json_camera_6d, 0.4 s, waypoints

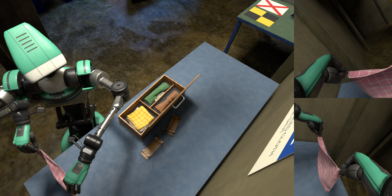R -528 246 904, 19 74 65, -2 66 -75, 0, tips 16 46 125, 22 54 127, 4 46 125, -13 47 122, -28 49 110. L -326 388 813, -23 86 46, 36 -36 86, 0, tips 13 -47 123, 23 -47 125, 4 -46 125, -12 -47 122, -27 -49 109. Base. Camera 2069, 2 -57 -82
{"right": {"position": [-0.528, 0.246, 0.904], "rotation": [0.981, -0.134, -0.141, -0.017, 0.662, -0.749], "gripper": 0.000, "thumb": [0.016, 0.046, 0.125], "index": [0.022, 0.054, 0.127], "middle": [0.004, 0.046, 0.125], "ring": [-0.013, 0.047, 0.122], "little": [-0.028, 0.049, 0.110]}, "left": {"position": [-0.326, 0.388, 0.813], "rotation": [-0.902, -0.367, 0.229, 0.364, -0.361, 0.859], "gripper": 0.000, "thumb": [0.013, -0.047, 0.123], "index": [0.023, -0.047, 0.125], "middle": [0.004, -0.046, 0.125], "ring": [-0.012, -0.047, 0.122], "little": [-0.027, -0.049, 0.109]}, "base": [0.000, 0.000, 0.000]}

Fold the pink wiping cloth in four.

{"right": {"position": [-0.526, 0.243, 0.906], "rotation": [0.981, -0.134, -0.139, -0.017, 0.660, -0.751], "gripper": 0.000, "thumb": [0.018, 0.068, 0.116], "index": [0.020, 0.038, 0.120], "middle": [0.005, 0.041, 0.122], "ring": [-0.013, 0.047, 0.122], "little": [-0.028, 0.049, 0.110]}, "left": {"position": [-0.324, 0.385, 0.813], "rotation": [-0.899, -0.371, 0.234, 0.370, -0.354, 0.859], "gripper": 0.000, "thumb": [0.017, -0.061, 0.116], "index": [0.020, -0.037, 0.120], "middle": [0.004, -0.041, 0.123], "ring": [-0.012, -0.048, 0.122], "little": [-0.027, -0.049, 0.109]}, "base": [-0.071, 0.053, -0.056]}
